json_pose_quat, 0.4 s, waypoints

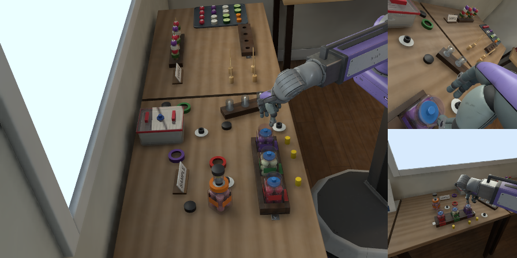R 572 30 140, 0 3 -100, -4 -100 -3, 41, tips 15 21 122, 23 77 123, 6 75 123, -8 30 75, -18 31 66. Base. Camera 1130 1054 1071, -21 -74 -64, -93 34 -9
{"arm": {"position": [0.572, 0.030, 0.140], "rotation": [0.013, -1.000, 0.021, 0.000], "gripper": 0.041, "thumb": [0.015, 0.021, 0.122], "index": [0.023, 0.077, 0.123], "middle": [0.006, 0.075, 0.123], "ring": [-0.008, 0.030, 0.075], "little": [-0.018, 0.031, 0.066]}, "base": [0.000, 0.000, 0.000]}

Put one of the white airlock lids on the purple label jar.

{"arm": {"position": [0.510, -0.025, 0.120], "rotation": [0.003, -0.969, 0.247, 0.000], "gripper": 0.036, "index": [0.023, 0.074, 0.123], "middle": [0.006, 0.074, 0.123], "ring": [-0.008, 0.031, 0.078], "little": [-0.018, 0.032, 0.071]}}
